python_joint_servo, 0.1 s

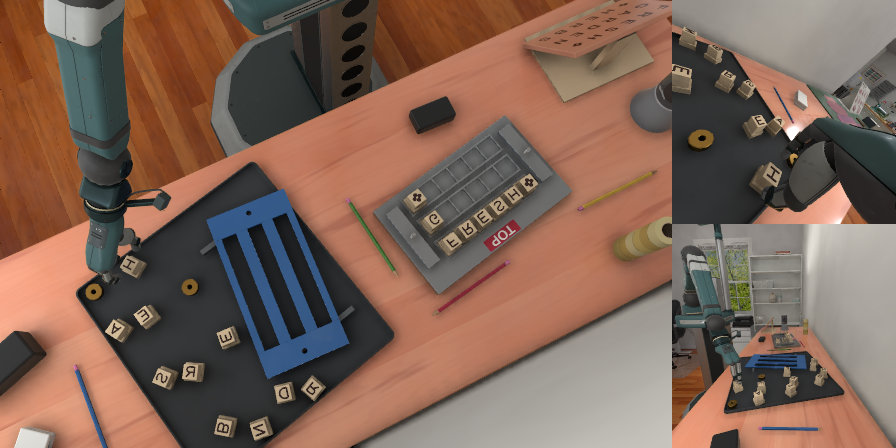R joints -42 51 98 -9 5, 511 426 811, -1 6 -100, 79 61 3, 30, tips 15 16 124, 15 77 126, 6 44 74. Torso joints 637. Base. Camera 250 767 1849, -10 -22 -97, -90 44 0
arm.servo_j([-0.729, 0.899, 1.719, -0.155, 0.086])
arm.gripper.move(0.030)
arm.move_thumb(0.015, 0.016, 0.124)
arm.move_index(0.015, 0.077, 0.126)
arm.move_middle(0.006, 0.044, 0.074)
torso.move(0.637)
base.move(0.000, 0.000, 0.000)

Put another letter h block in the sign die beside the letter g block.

arm.servo_j([-0.729, 0.929, 1.710, -0.185, 0.088])
arm.gripper.move(0.022)
arm.move_thumb(0.015, 0.021, 0.124)
arm.move_index(0.015, 0.072, 0.126)
arm.move_middle(0.006, 0.044, 0.075)
